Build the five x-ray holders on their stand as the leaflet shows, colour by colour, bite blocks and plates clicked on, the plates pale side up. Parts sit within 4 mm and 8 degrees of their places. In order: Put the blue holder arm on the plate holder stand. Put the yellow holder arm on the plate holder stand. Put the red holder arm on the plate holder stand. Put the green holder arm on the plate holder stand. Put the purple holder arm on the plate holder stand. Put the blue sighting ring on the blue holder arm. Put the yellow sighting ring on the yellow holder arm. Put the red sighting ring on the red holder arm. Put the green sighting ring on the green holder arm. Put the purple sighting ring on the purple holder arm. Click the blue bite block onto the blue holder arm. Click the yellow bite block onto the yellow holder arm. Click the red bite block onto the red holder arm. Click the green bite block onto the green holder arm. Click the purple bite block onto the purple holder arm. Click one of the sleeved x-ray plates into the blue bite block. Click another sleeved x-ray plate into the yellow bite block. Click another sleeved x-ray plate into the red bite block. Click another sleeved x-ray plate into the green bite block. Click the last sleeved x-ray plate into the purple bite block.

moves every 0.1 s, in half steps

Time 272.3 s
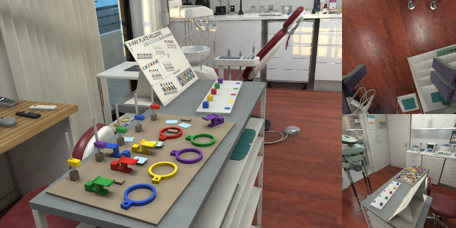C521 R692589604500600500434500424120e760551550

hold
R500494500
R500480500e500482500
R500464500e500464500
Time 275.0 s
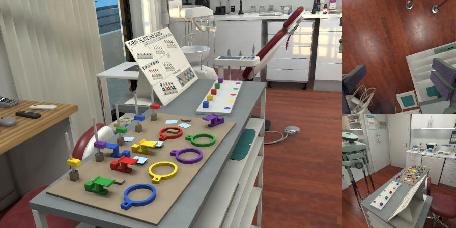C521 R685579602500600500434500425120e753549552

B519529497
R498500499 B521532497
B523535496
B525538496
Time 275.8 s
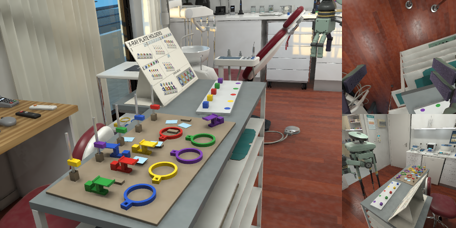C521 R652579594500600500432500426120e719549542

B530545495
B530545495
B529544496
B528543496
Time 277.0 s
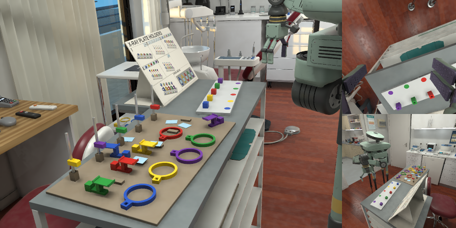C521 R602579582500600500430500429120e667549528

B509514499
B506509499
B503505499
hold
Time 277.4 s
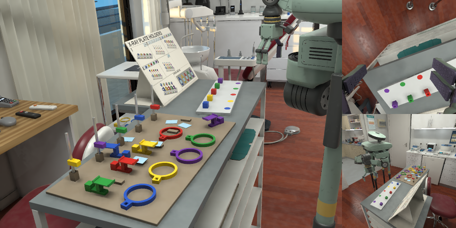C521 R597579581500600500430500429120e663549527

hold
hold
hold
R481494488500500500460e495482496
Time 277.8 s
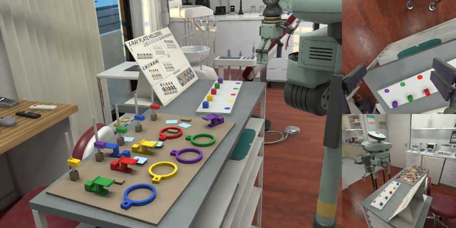C521 R597579581500600500430500429120e663549527

R458490472500500500460e488470497
R432492454500498500460e480470507
R415502445500496500460e473478517
R408506440500496500460e468480524
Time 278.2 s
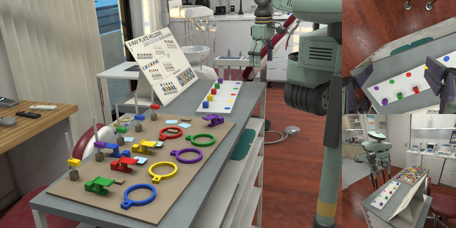C521 R585578573500600500431500428097e659543528

R403506436500494500460
R405506437499492502460e457492541
R404508438499492502460e450506553
R406508439499492502466e441514558
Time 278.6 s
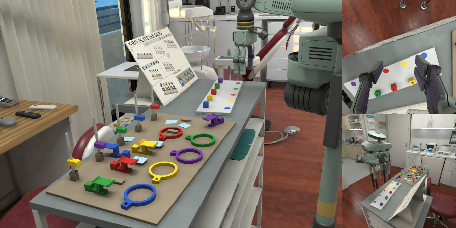C521 R565579560500600501434501425061e649541536

R403508436499490502500e432504554
R406506439499492502500e428486542
R408506440499492502500e423474533
R406506439499492502500e414490540
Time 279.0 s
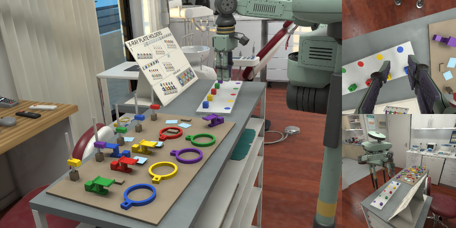C521 R548581548500600501438501421036e634538545

R406506439499492502500e405506545
R404506438499492502500e397504539
R404508438499490502500e390512536
R405508437501490503500e387508527
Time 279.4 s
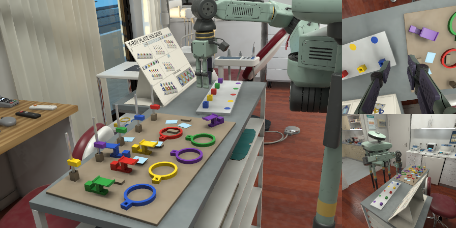C521 R525582533500600501444500417036e611539554

R406508439501492503500e390502515
R406506439499492502500e385512511
R406506439499492502500e384516504
R406508439499492502500e389504491
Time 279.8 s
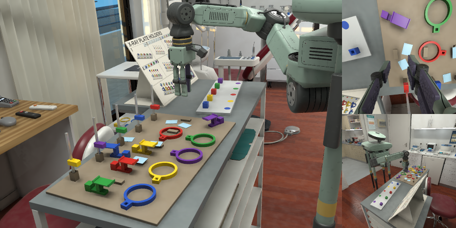C521 R506584519500600501449500414036e587541556

R404508438501492503500e393492477
R403506442501492503500e396492470
R402508448499492502500e400498465
R404508466
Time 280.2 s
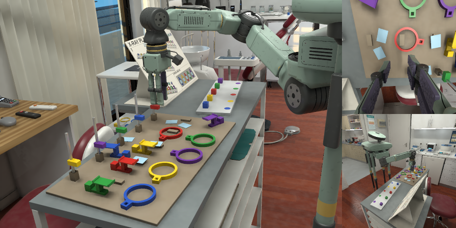C521 R486585507500600501454500411036e564540549

R405510484501498503500
R423518503
R444526514
R472518514
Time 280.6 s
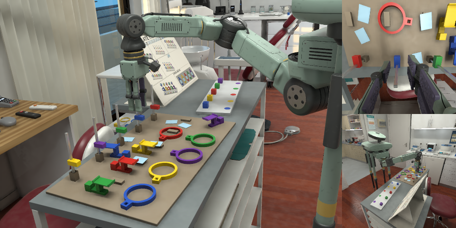C521 R469589505500600501455501411036e550543543

hold
R499500502
hold
R501504503
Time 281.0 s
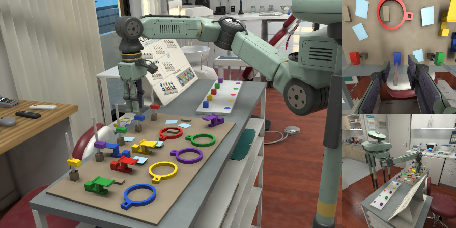C521 R468590506499600501455500411036e550544543

R505522504500498500500e508504508
R508542506e510512513
R505544504
R501534503
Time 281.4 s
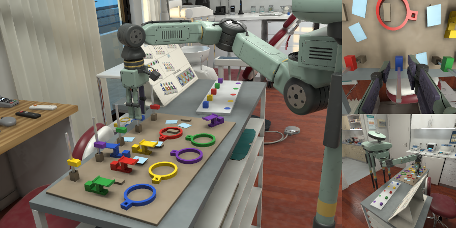C521 R469597507499600501456500410036e551546545

R500518500
hold
hold
R500500500500500500473
hold
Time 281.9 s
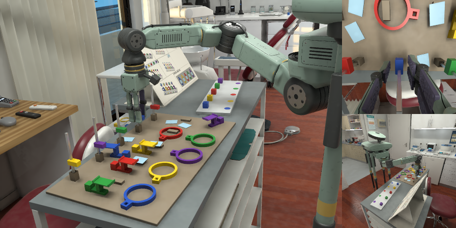C521 R469599507499600501456500410036e551547546

hold
hold
hold
hold
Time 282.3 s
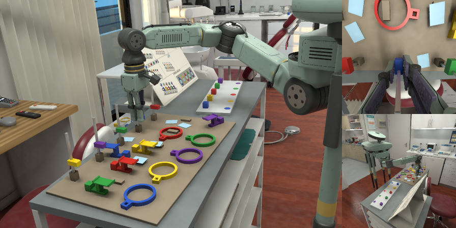C521 R469599507499600501455500410016e551547546

hold
hold
hold
hold
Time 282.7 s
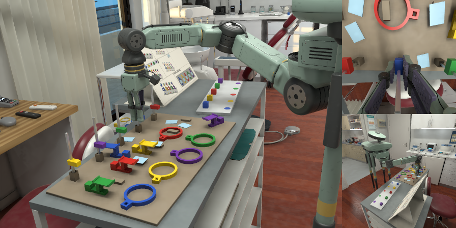C521 R469599507499600501455500410015e551547546

R500474500
R504450502
R516442509
R530450521e534472506
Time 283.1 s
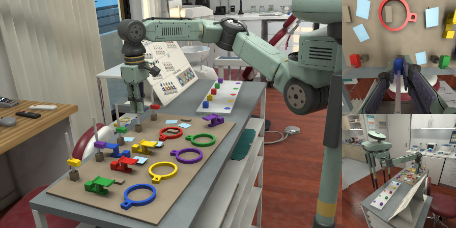C521 R470591507498600501456500410015e552544545

R553464539500498500500e559480520
R573474554498496499500e578492532
R585484561498494499500e590500538
R589488563499492497500e592504534
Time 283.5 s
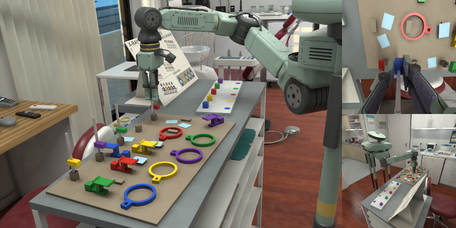C521 R484585518498600500458499409015e567541551

R587492562499492497500e590510529
R587492562499492497500e588512524
R587492562501492498500e587514519
R586492564501492498500e588516513
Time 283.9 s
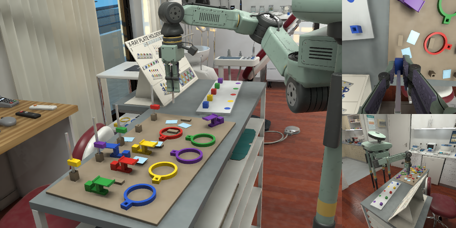C521 R500583529498600500462499407015e587544557

R586492564499492497500e588518508
R588492565499492497500e587518504
R583492561499492497500e583512498
R582496558e587492484
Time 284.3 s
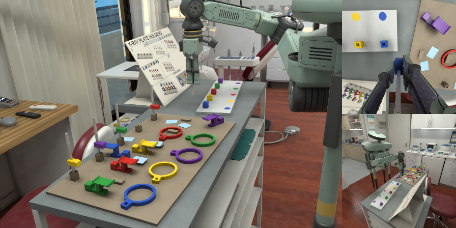C521 R518581543499600500468500405015e606547558

R565506547501498498500e572490482
R546514534e550500488
R521512517501498498500
hold
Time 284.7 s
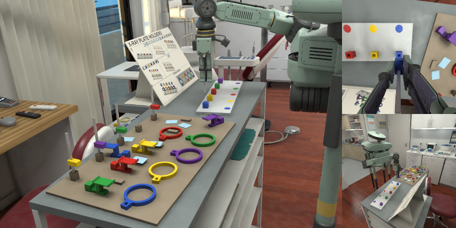C521 R530583552500600500470500405015e617547556

R500500500
hold
R500504500
R501524498
